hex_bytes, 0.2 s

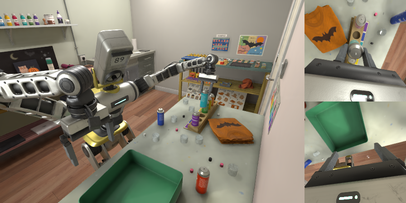R -183 320 344, 0 100 0, -64 0 -77, 110. L 324 411 911, -15 97 -21, -81 0 58, 44. Base. Camera 632, -2 45 89, 100 4 0

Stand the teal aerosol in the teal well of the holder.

8008008008008008000006EC84A981800800800BF3800800800
